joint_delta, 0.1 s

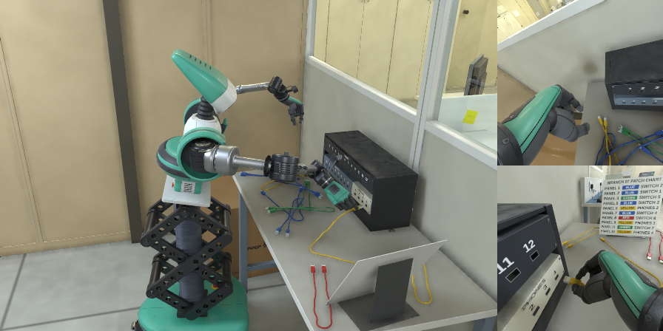R joints 100 25 -113 89 -141 87 -12, 651 -144 857, 64 8 -76, 19 -98 5, 2, tips 16 35 124, 17 59 125, 7 45 63, -10 43 56, -22 42 51. L joints 125 83 -95 122 -111 87 -98, 491 346 1056, 14 -17 -98, -76 -65 0, 14, tips 15 -26 125, 15 -67 126, 7 -43 74, -10 -40 66, -21 -39 60. Torso joints 210. Base. Camera 117 -1755 1776, 6 91 -41, 100 -7 0

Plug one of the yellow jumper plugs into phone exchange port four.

R501493503486514502484498t501508498i501490497m500500501r500500500l501499500 L500500500500500500500501t501500500i500500500m500500499r500500500l500500499 B500500500
